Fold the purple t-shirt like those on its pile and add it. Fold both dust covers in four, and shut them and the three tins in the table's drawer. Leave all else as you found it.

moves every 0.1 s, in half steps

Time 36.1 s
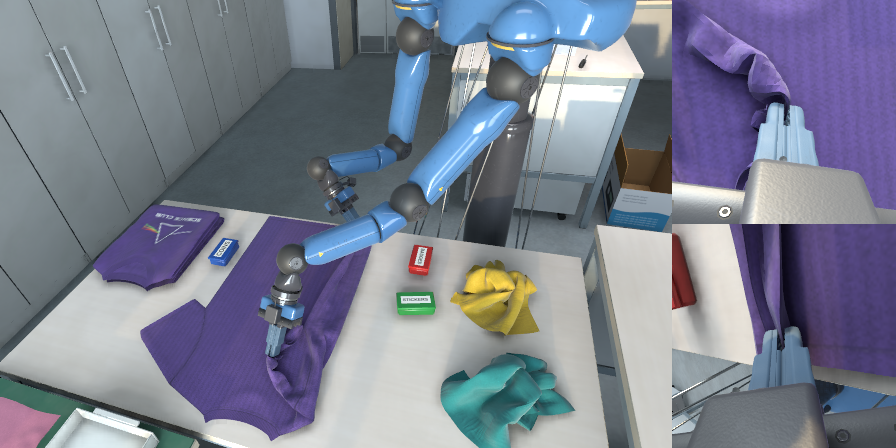C539 R500728514550571450430567524004e538697586 L441726403471580447412500548003e531669467

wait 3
L500500500
hold
L501500497
hold
L500498500
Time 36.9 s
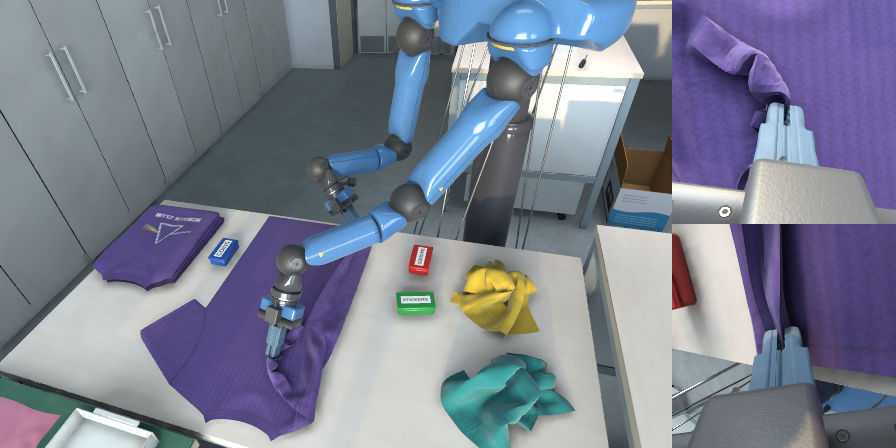C539 R500728514550571450430567524004e538697586 L441726403471580447412500548003e530668466

hold
hold
R498498501503500508510 L498500501500502500510
R498496501505500516506 L495500503497502499507
R498496501506500517500 L492500503496502500500
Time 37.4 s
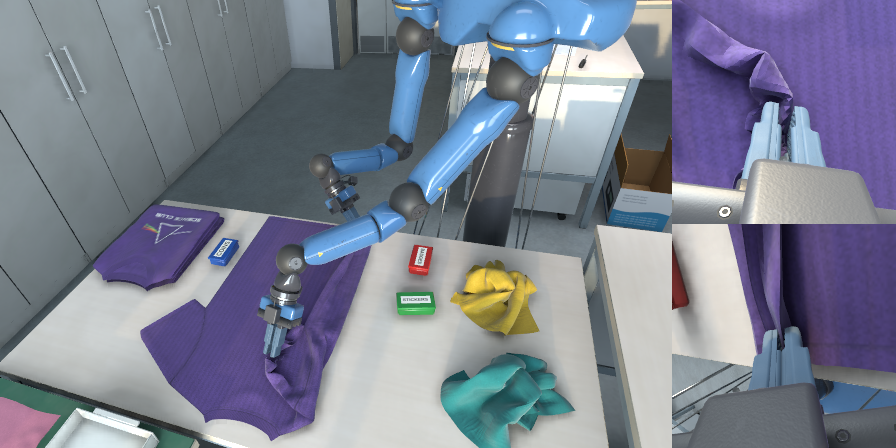C539 R500727514544576452425561526004e539697586 L440726403470579447413501549013e530668467

R497498502506500517510 L491500504498502501503
R494498502506500517500 L491500504498502501500
R494498502506500517510 L491500504497502502508
R494500502507500519500 L491500504497504502500
R494500502507500522506 L489500505497504502506
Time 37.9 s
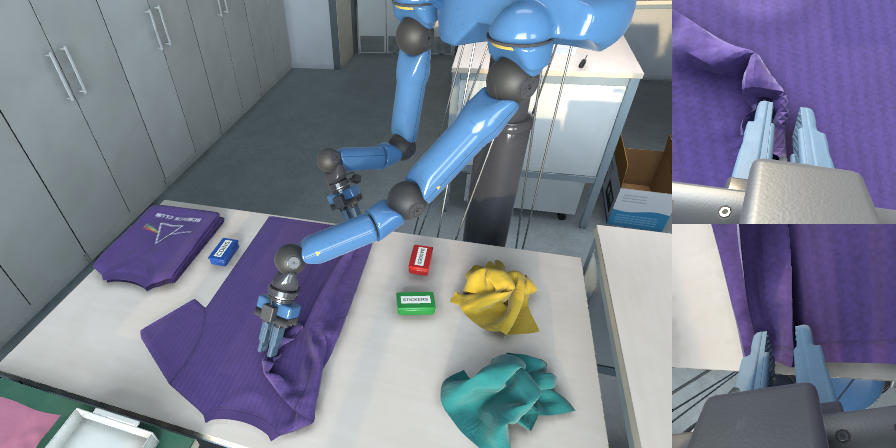C539 R498727515530585457415545529025e541697587 L437727404468577445414501552024e529667467

R491500504507500522500 L487500506497504502500
R487502506507500522506 L487500506495504503506
R484502505508500523500 L487500506495504503500
R483500506508500523504 L484500505495504503504
R483500506507500522500 L483500506495504503500
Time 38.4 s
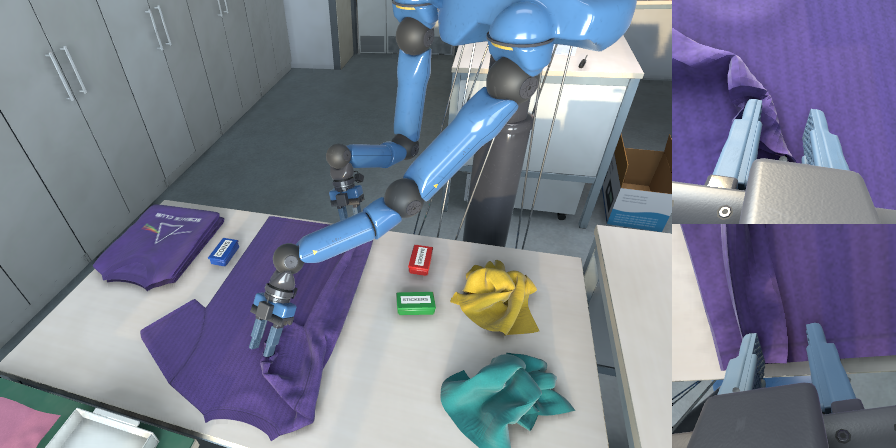C539 R494728516510592463408523531035e544698588 L433727406463574443416501555035e527666468

R481500507507500519500 L483500506495504503500
R478500507505500516500 L481496507496506505500
R474498507504500514500 L479494509496508505500
R470498510504500514500 L479496509495508503500
R468498509504500514500 L480494510495506503500
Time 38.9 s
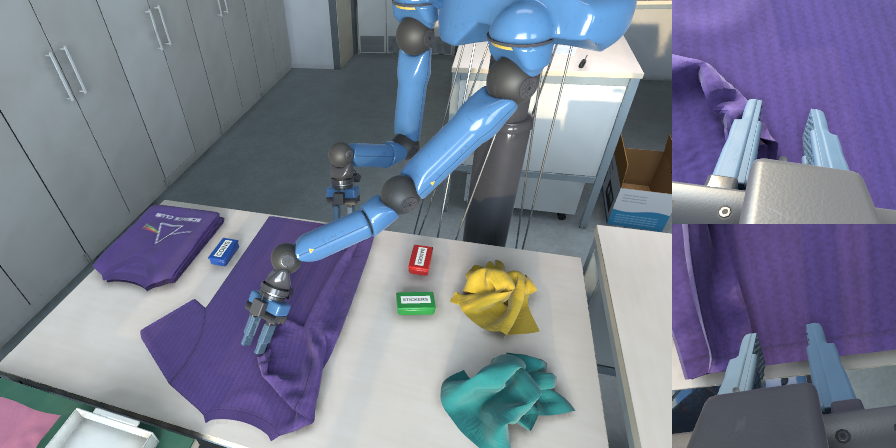C539 R487727518497595468406507532035e545698588 L428726408457570442420500560035e525664469

R469496511506500513500 L483492511495506503500
R473494513505502511503 L489490512495506503503
R476488515500510507500 L499484513498508501500
R480482517496516505506 L507474515503510498506
R484472520495520503500 L513462516507512496500
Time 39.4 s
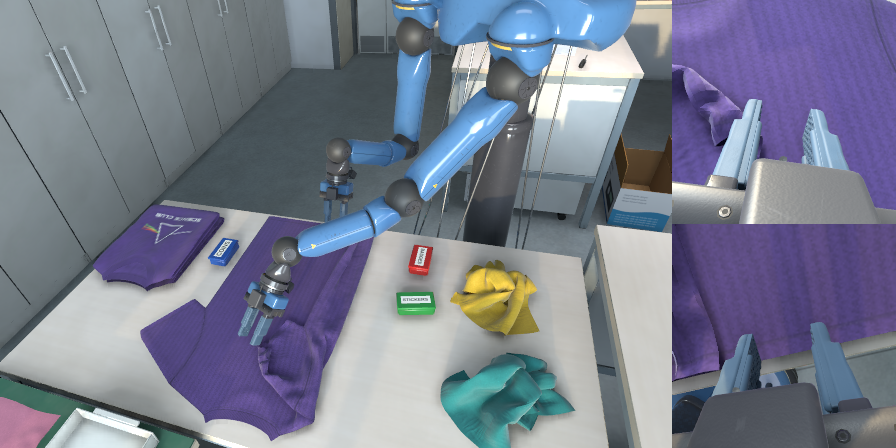C539 R480724522487594469408500540041e544698588 L427721412453569446425500566040e528668471

R486464523495522503500 L516454518506512494509
R485462524495520503500 L520452520506510494500
R483462525497520502504 L523454521506510494500
R483466525497520502500 L526462521506512494500
R482472524495520503500 L530470524506512494500
